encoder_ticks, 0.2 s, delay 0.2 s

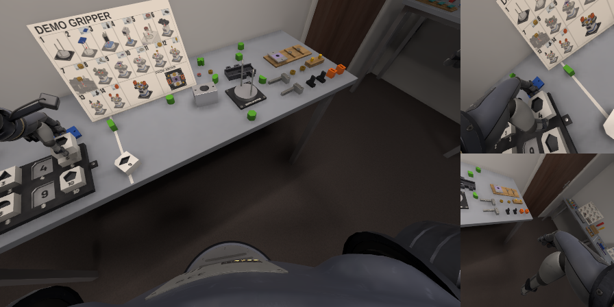R joints 115 98 -68 126 -97 108 -130, 340 -460 307, 0 0 -100, 87 -50 0, 96, tips 15 -12 123, 21 106 124, 4 106 125, -13 107 122, -28 104 102. L joints 80 82 -83 120 54 -72 68, 490 404 93, -1 0 -100, -91 -41 0, 52, tips 15 -12 124, 24 -79 125, 7 -79 125, -10 -43 56, -22 -41 51. Torso joints 626. Base. Camera 119 -10 504, 54 -8 -84, -15 -99 0
3358,3158,1271,3483,946,3281,573,96,15,-12,123,21,106,124,4,106,125,-13,107,122,-28,104,102,2959,2985,1106,3417,2660,1223,2819,52,15,-12,124,24,-79,125,7,-79,125,-10,-43,56,-22,-41,51,626,0,0,2048

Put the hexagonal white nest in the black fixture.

3357,3158,1270,3482,945,3280,573,96,15,-12,123,21,106,124,4,106,125,-13,107,122,-28,104,102,2909,3100,1098,3315,2725,1404,2634,37,17,-40,119,22,-64,123,6,-66,121,-11,-43,56,-21,-41,51,626,0,0,2048
